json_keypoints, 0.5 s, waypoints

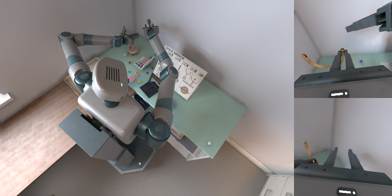R 836 360 321, 70 62 -35, 68 -73 6, 45. L 738 422 253, 93 -3 -37, -3 -100 0, 15. Base. Camera -66 -281 1110, 36 27 -89, 59 -81 0
{"right": {"points": [751.6, 285.7, 362.8, 813.6, 384.2, 319.2, 857.9, 336.4, 322.8]}, "left": {"points": [626.8, 425.5, 296.7, 737.8, 404.7, 252.6, 738.8, 439.6, 252.5]}, "base": [0.0, 0.0, 0.000]}

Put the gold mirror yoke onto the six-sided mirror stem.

{"right": {"points": [751.5, 285.7, 363.0, 813.5, 384.3, 319.3, 857.8, 336.5, 323.0]}, "left": {"points": [626.8, 425.5, 282.4, 738.1, 412.4, 238.3, 738.6, 432.3, 238.3]}}
